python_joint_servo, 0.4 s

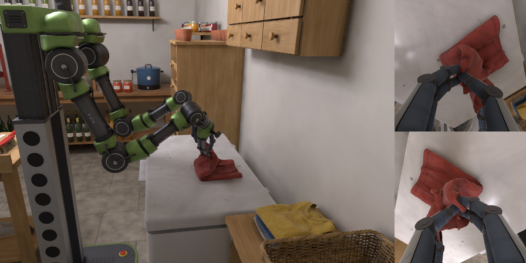R joints -5 14 110 28 -80 153, 598 -106 985, 13 15 -98, -76 -62 -20, 0, tips 0 -7 145, 12 6 147, -12 5 147. L joints -16 16 108 19 -76 162, 594 22 986, 14 -15 -98, 77 -60 20, 0, tips 0 5 146, 12 -7 148, -12 -5 147. Torso joints 640. Base. Camera 374 -1263 1484, 14 94 -32, 99 -15 1
right.servo_j([-0.088, 0.252, 1.922, 0.488, -1.403, 2.663])
right.gripper.move(0.000)
right.move_thumb(0.000, -0.007, 0.145)
right.move_index(0.012, 0.006, 0.147)
right.move_middle(-0.012, 0.005, 0.147)
left.servo_j([-0.280, 0.276, 1.888, 0.330, -1.322, 2.829])
left.gripper.move(0.000)
left.move_thumb(0.000, 0.005, 0.146)
left.move_index(0.012, -0.007, 0.148)
left.move_middle(-0.012, -0.005, 0.147)
torso.move(0.640)
base.move(0.000, 0.000, 0.000)

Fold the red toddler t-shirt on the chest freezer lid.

right.servo_j([-0.089, 0.350, 1.735, 0.460, -1.409, 2.713])
right.move_thumb(0.000, 0.020, 0.128)
right.move_index(0.012, -0.018, 0.134)
right.move_middle(-0.012, -0.017, 0.134)
left.servo_j([-0.261, 0.374, 1.703, 0.331, -1.331, 2.872])
left.move_thumb(0.000, -0.025, 0.126)
left.move_index(0.012, 0.018, 0.134)
left.move_middle(-0.012, 0.017, 0.134)
